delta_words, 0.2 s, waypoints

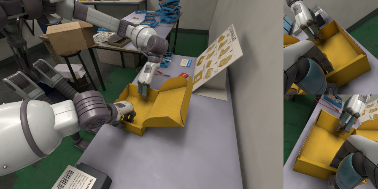R -104 492 318, -2 100 -3, 58 4 82, 3, tips 15 44 151, 26 65 152, 6 71 152. L -3 491 521, -1 100 -2, 39 2 92, 23, tips 21 -37 153, 29 -79 154, 6 -82 154. Base. Camera 533, -4 70 72, 100 5 0

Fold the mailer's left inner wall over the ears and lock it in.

R left 2 down 18 near 1 tipleft 1 close 3t510532487i503482492m500495498 L right 3 down 9 away 1 tipaway 1 tipright 1 close 18t501494498i500505499m500503499 B500500500
